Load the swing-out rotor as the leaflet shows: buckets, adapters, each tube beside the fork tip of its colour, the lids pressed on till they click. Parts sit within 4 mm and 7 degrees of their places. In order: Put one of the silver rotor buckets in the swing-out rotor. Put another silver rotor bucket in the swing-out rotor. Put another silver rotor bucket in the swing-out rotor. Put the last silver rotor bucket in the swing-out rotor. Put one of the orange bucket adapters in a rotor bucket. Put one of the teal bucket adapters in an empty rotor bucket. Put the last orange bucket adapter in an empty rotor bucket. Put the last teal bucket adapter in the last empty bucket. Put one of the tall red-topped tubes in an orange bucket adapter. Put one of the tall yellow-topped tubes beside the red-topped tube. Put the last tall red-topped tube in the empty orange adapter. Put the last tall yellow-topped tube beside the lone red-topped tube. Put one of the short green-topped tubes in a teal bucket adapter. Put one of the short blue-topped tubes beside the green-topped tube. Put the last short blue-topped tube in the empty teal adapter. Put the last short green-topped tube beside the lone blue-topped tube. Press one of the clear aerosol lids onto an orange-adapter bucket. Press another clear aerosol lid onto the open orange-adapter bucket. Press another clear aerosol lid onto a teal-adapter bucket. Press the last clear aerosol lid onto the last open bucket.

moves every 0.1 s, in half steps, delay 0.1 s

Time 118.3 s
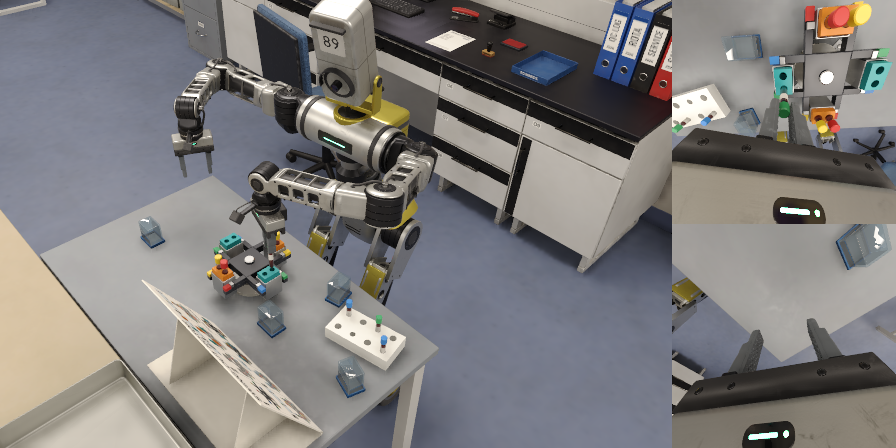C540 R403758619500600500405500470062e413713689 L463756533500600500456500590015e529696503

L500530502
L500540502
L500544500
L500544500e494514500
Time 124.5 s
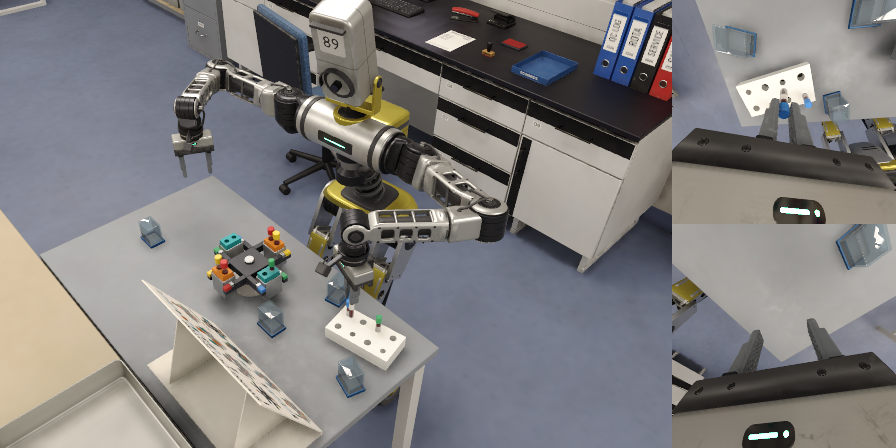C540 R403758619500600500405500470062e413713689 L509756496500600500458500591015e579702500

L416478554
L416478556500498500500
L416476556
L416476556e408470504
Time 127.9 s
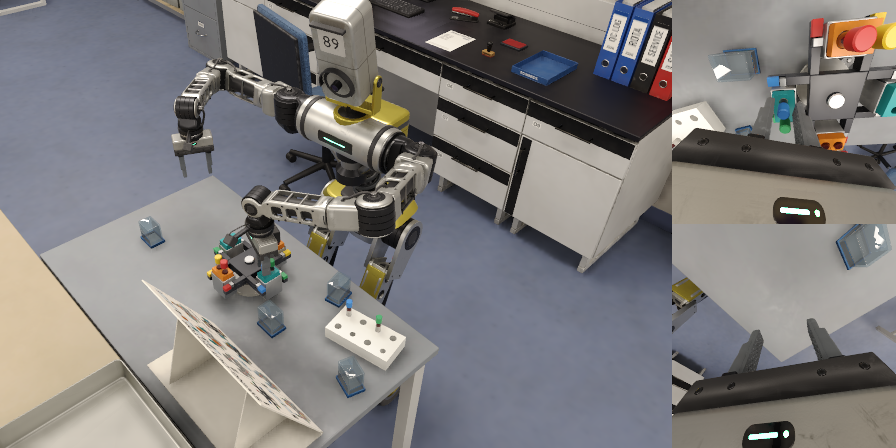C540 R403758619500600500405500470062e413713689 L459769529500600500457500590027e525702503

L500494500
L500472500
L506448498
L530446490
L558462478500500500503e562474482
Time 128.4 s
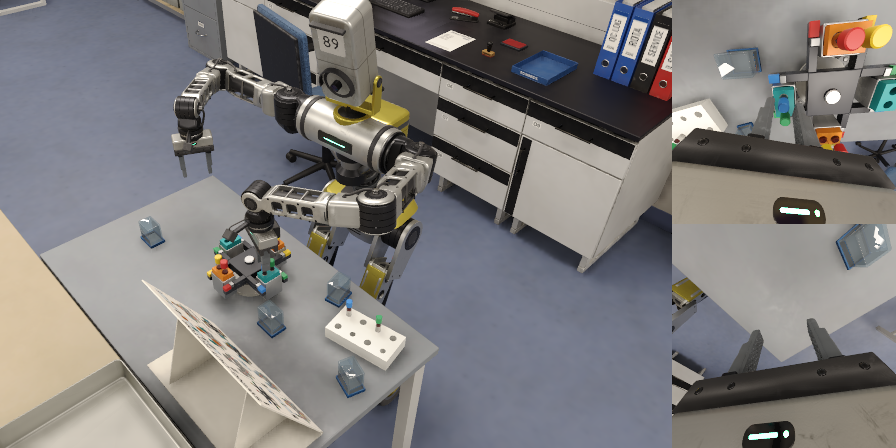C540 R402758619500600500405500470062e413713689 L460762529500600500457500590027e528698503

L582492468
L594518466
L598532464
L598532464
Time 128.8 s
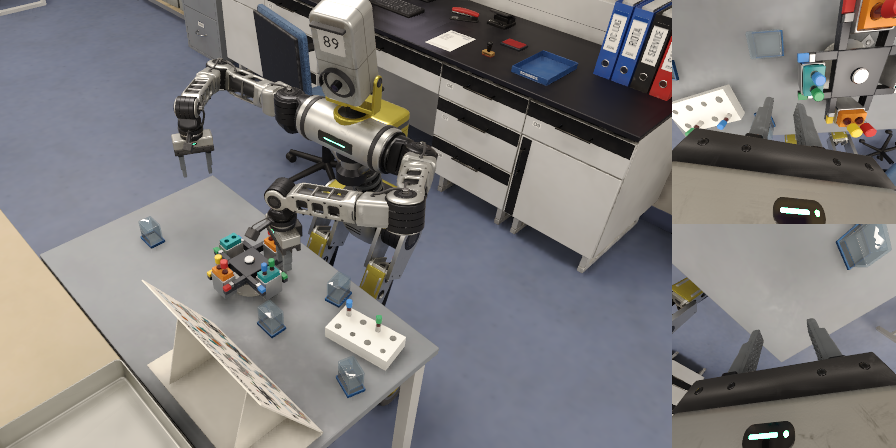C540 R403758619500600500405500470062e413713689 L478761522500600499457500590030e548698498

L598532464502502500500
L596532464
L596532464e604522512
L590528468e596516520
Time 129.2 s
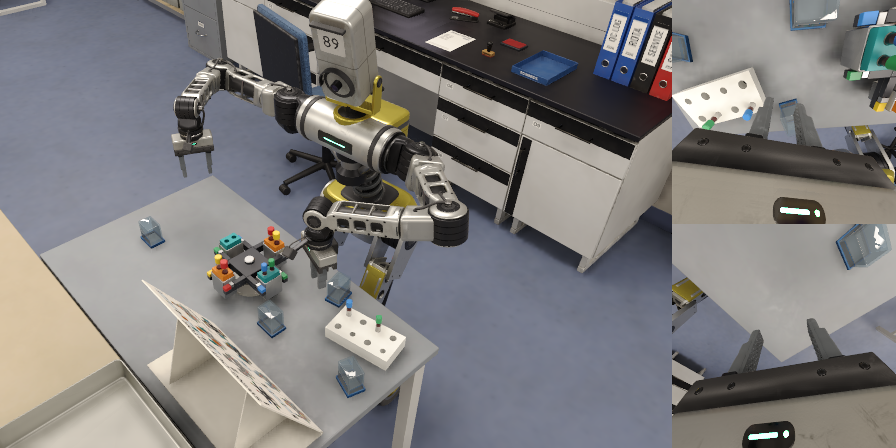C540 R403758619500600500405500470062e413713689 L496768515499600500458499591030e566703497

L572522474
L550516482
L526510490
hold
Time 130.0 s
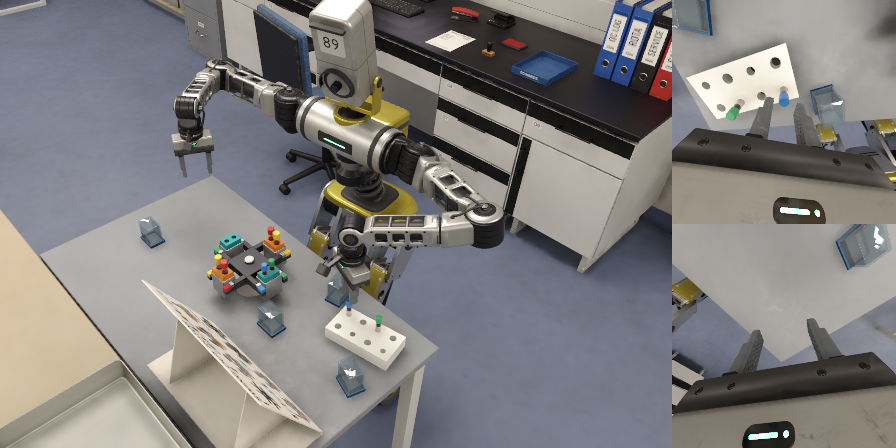C540 R403758619500600500405500470062e413713689 L513773509500600500458500591030e584707502

L498538500
L500528500
L500514502
hold
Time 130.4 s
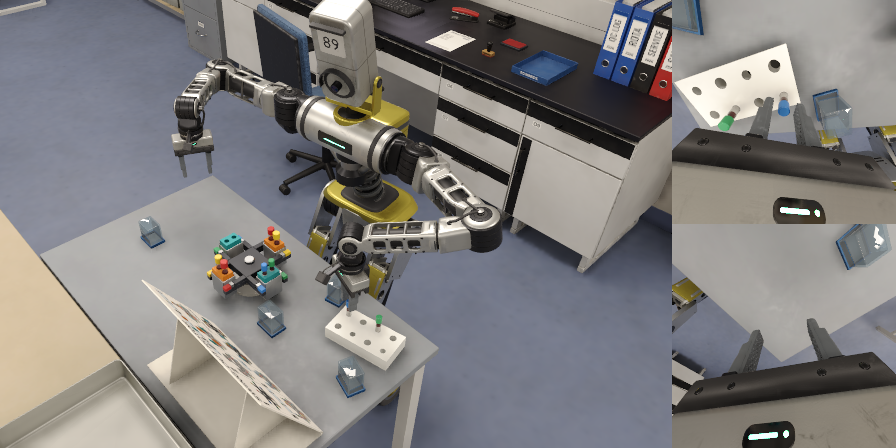C540 R403758619500600500405500470062e413713689 L513780509500600500458500591030e583709501

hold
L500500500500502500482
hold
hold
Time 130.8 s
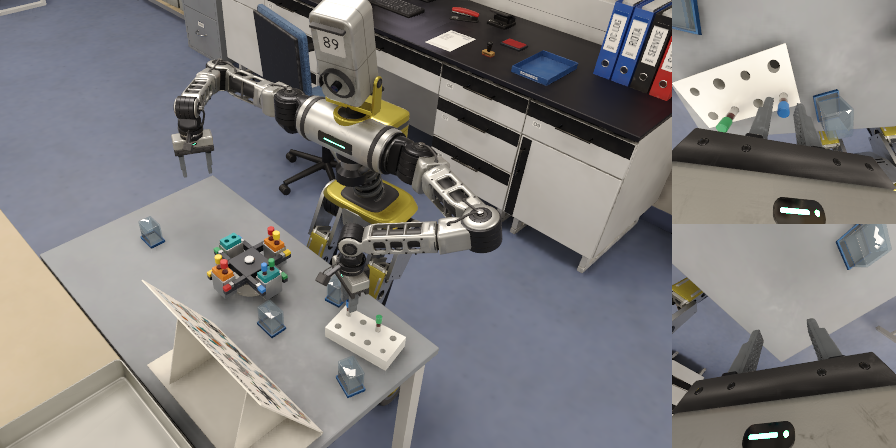C540 R403758619500600500405500470062e413713689 L513781510500600500459500591016e583709501

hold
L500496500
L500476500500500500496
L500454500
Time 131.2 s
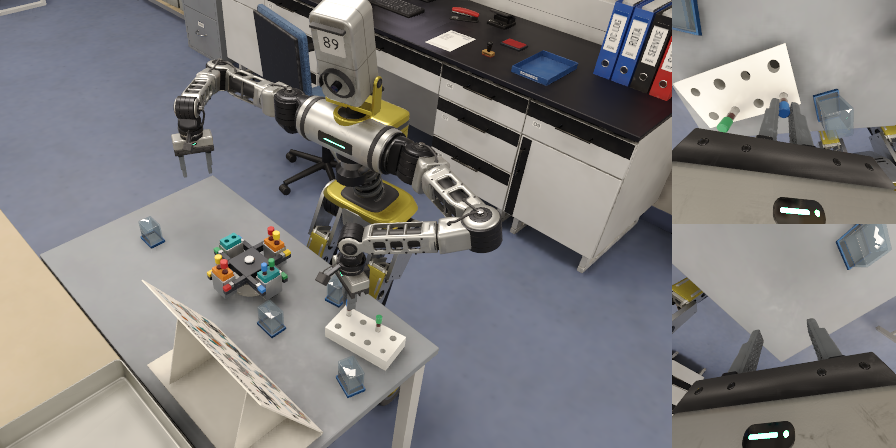C540 R403758618500600500405500470062e413713689 L513778510500600500459499591015e584709501

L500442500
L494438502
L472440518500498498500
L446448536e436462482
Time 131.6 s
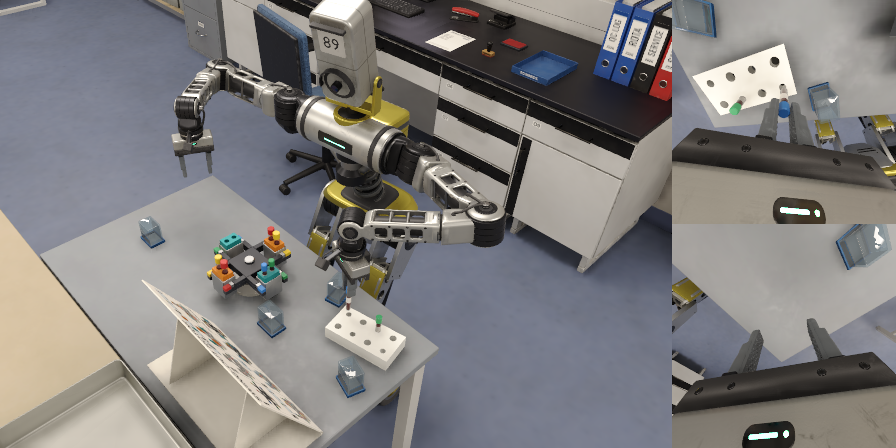C540 R403758618500600500405500470062e413713689 L511765511500600500458500591015e582705501

L426466552e410460480
L416482560e396466484
L412490564
L410490564
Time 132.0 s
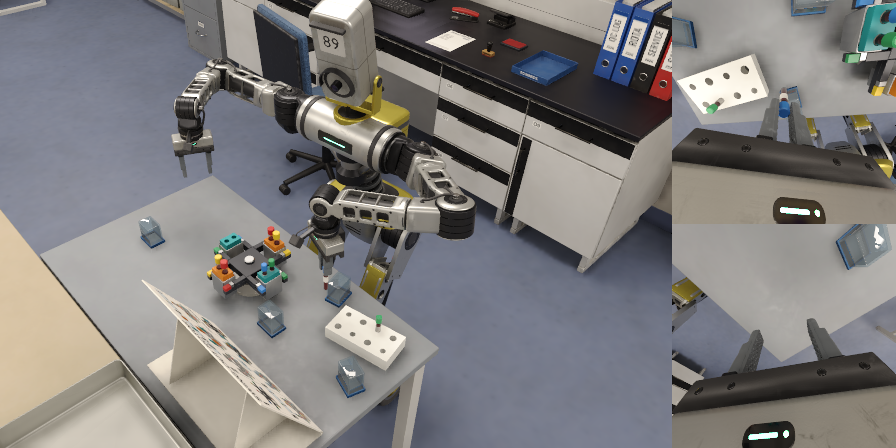C540 R403758619500600500405500470062e413713689 L496760521501600500458500591015e566698498

L410490564500500502500
L412490562
L412490562
L412490564e394486538
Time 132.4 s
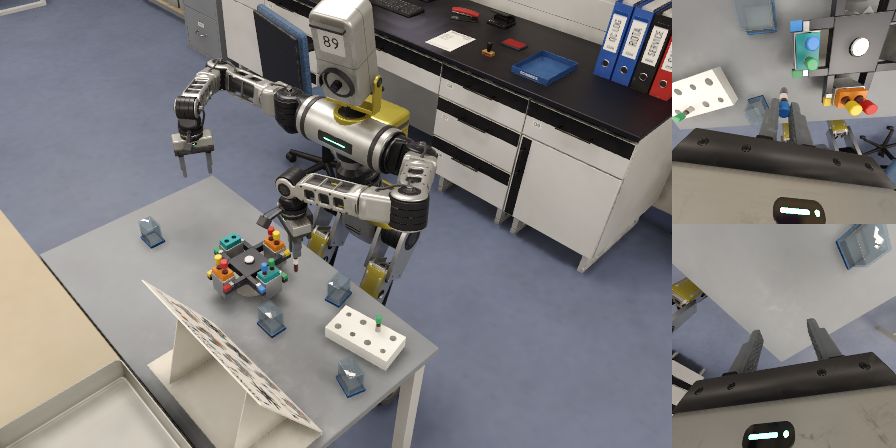C540 R403758619500600500405500470062e413713689 L474758537500600500458500591015e536694501

L412490564e402486544
L412490562500498502500
L410490562
L410492562
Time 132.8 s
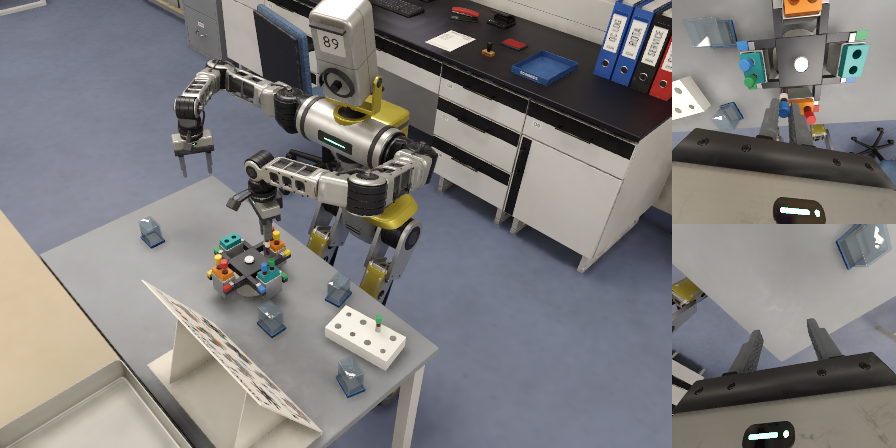C540 R403758619500600500405500470062e413713689 L455756551500600500457500590015e515693512

L414492562
L420490558
L436492544
L454496530
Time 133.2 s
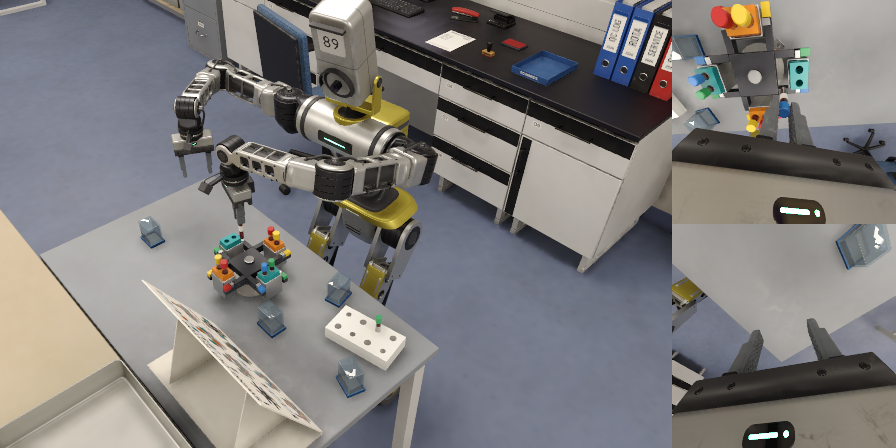C540 R403758619500600500405500470062e413713689 L439754562500600500457500590015e502694523

L476498514
L492500504500500500500
hold
hold
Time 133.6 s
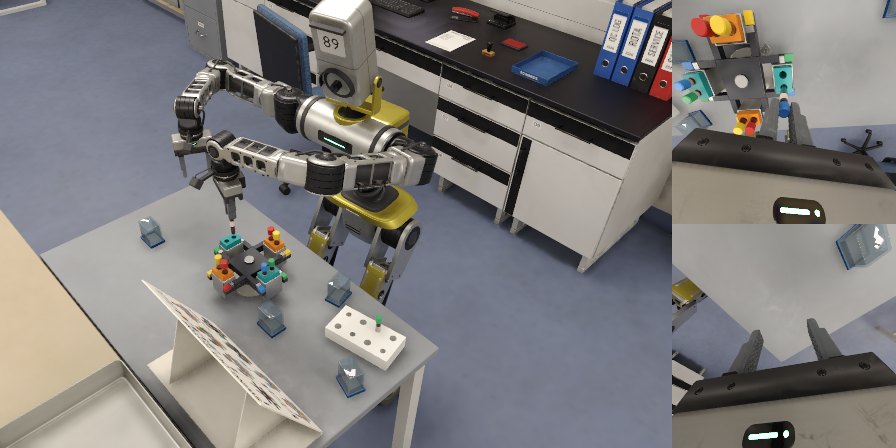C540 R403758618500600500405500470062e413713689 L434754565500600500457500590015e497695529

L500506500
L500512500
L500516500
L500520498
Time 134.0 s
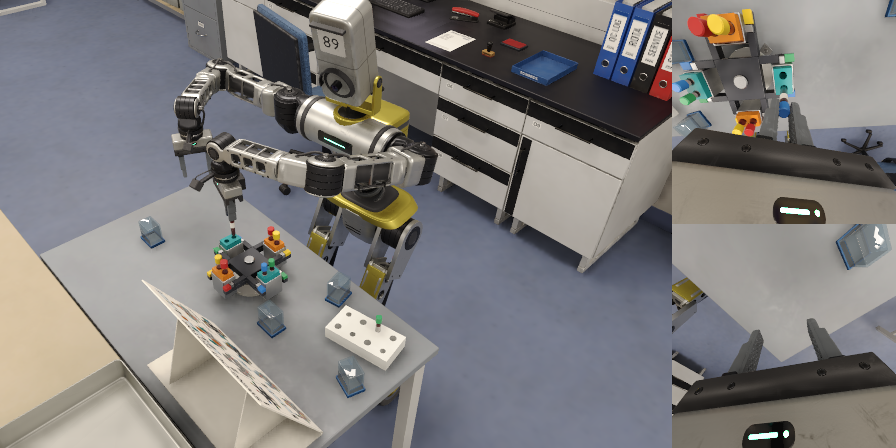C540 R403758619500600500405500470062e413713689 L434756565500600500457500590015e497696529

L502530498
L502540500
L500544500
L500544500
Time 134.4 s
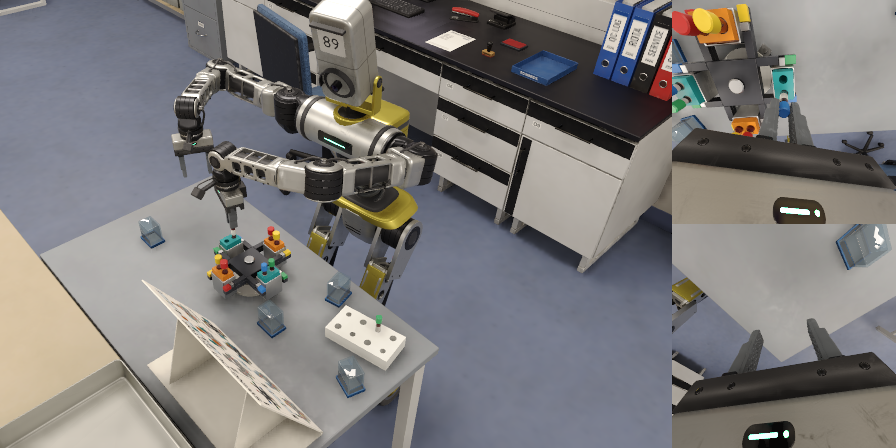C540 R403758619500600500405500470062e413713689 L435764565500600500457500590015e496699528

L500534500
L500520500
L500510500
hold
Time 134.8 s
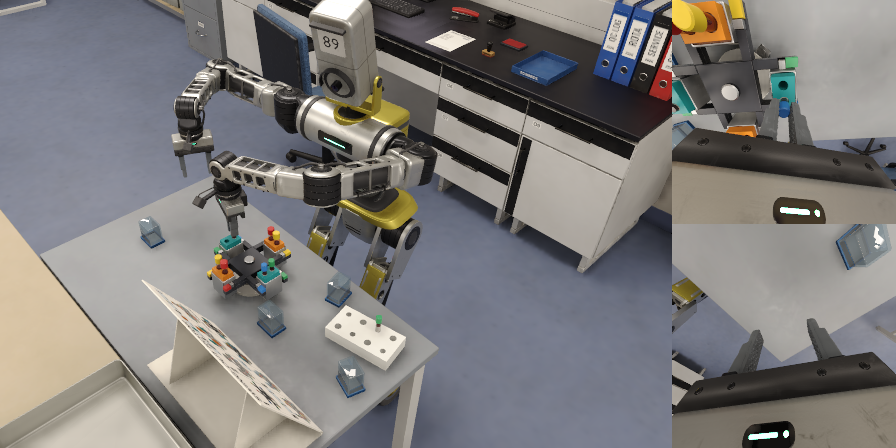C540 R403758619500600500405500470062e413713689 L435768565500600500457500590015e495702528

hold
L500504500500500500512
hold
hold
hold
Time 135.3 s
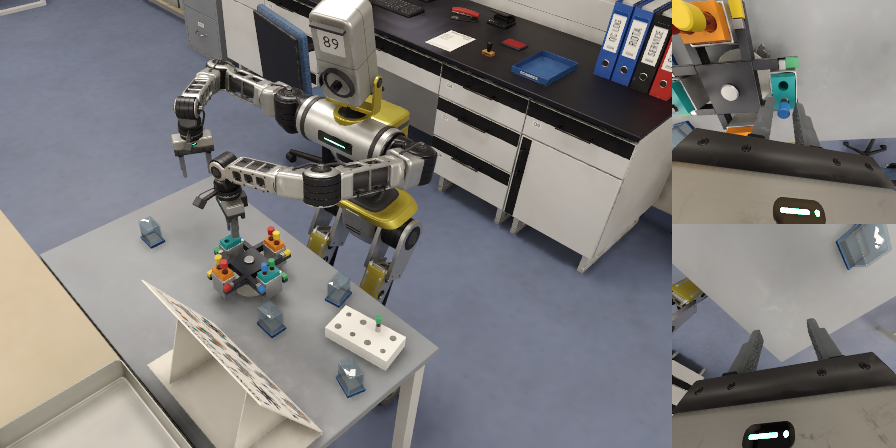C540 R403758619500600500405500470062e413713689 L435769565500600500457500590027e495702528

L500484500
L498458500
L514442490
L540448472
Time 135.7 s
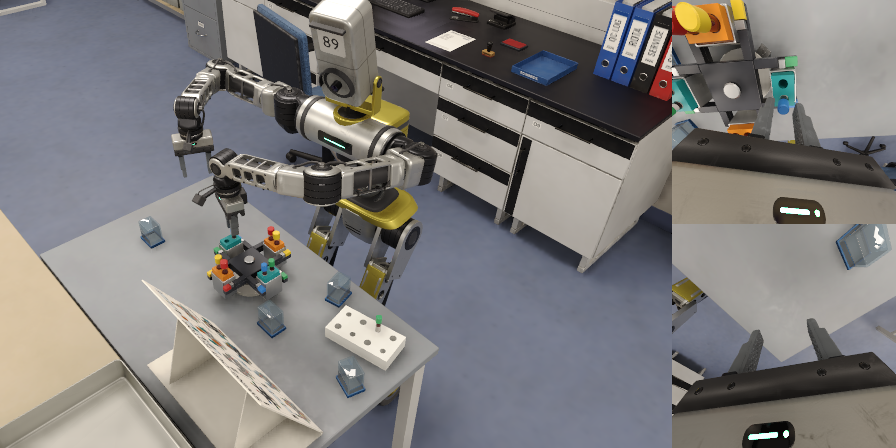C540 R402758619500600500405500470062e413713689 L435763565500600500457500590027e497698527

L564468452500500500503
L580494442
L586510438
L588516438
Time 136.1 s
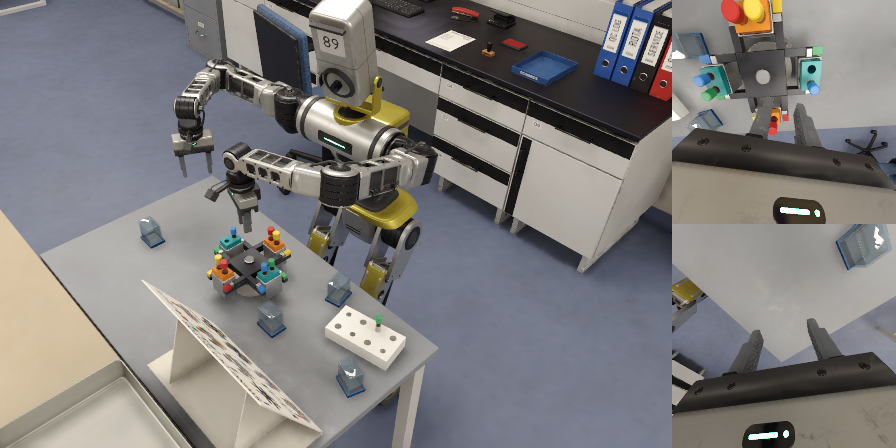C540 R403758618500600500405500470062e413713689 L449758554500600500457500590030e512695513

L588518438
L588518436e592500450
L588516436
L588516438
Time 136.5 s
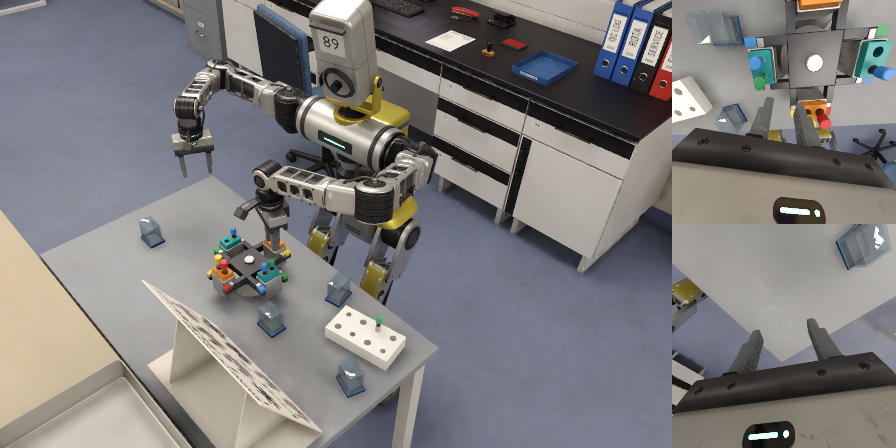C540 R403758619500600500405500470062e413713689 L468762541500600500457500590030e532695502

L588516438500502498500
L588516438
L588516438
L588516438e612516496
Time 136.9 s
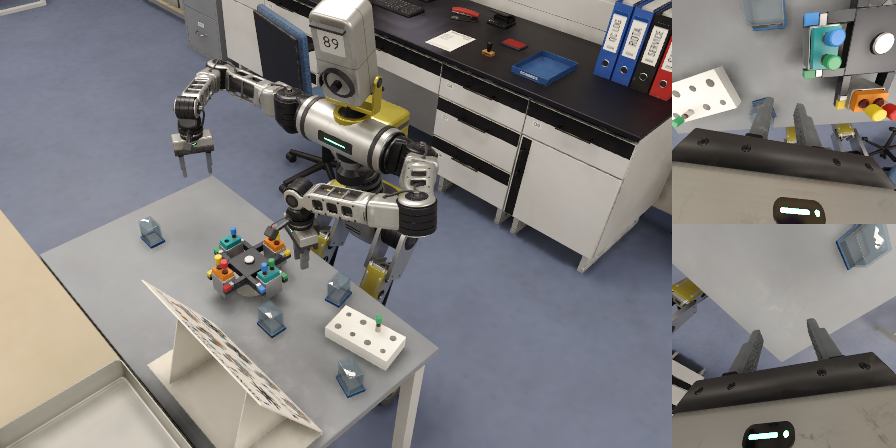C540 R403758619500600500405500470062e413713689 L488765527500600500458500591030e555699497

L586516436e610514506
L586516438
L588516438
L588516438
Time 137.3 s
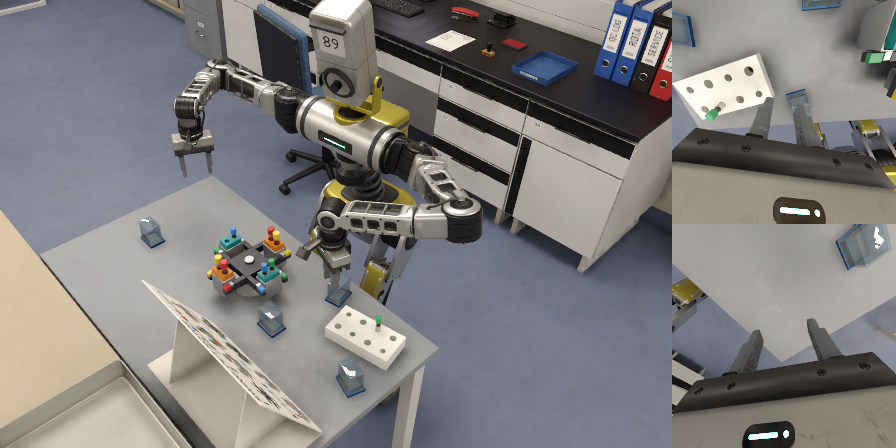C540 R403758619500600500405500470062e413713689 L507769514500600500458500591030e580704500

L586516438
L582514440
L572512448
L554510460500502500500
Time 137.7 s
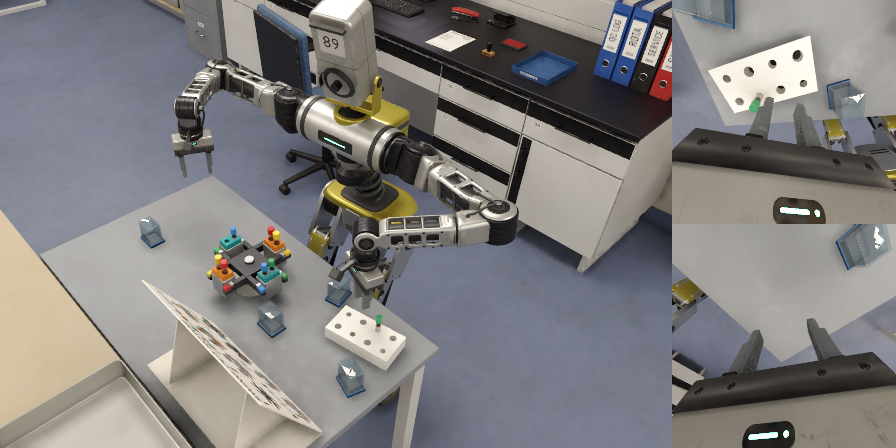C540 R403758619500600500405500470062e413713689 L525772501500600500458500591030e598710509

L534506476
hold
L502500498
L500500500
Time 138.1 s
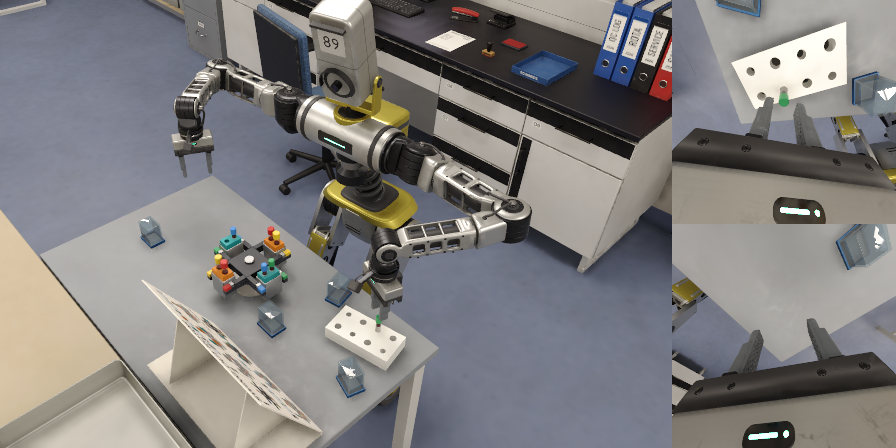C540 R403758619500600500405500470062e413713689 L531773497500600500459500591030e601711511

hold
L500510500
L500528500
L500536500
